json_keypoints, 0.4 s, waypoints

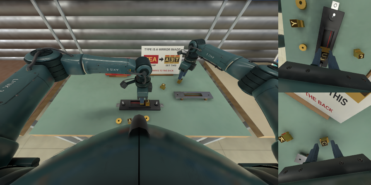R 605 -299 58, 1 1 -100, 68 -74 0, 40. L 403 -15 67, -1 0 -100, 100 0 -1, 21. Base. Head 0 51. Camera 106 0 486, 63 0 -77, 0 -100 0
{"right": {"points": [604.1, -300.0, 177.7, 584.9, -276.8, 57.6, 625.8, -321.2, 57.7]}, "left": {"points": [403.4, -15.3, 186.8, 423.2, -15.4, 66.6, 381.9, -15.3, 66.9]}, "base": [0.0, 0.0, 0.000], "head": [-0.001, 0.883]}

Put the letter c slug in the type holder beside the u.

{"right": {"points": [601.2, -300.8, 155.2, 581.1, -278.3, 35.1, 623.6, -321.2, 35.2]}, "left": {"points": [403.6, -21.2, 172.6, 412.7, -21.2, 52.6, 392.7, -21.2, 52.7]}, "base": [-0.1, 0.0, 0.000]}
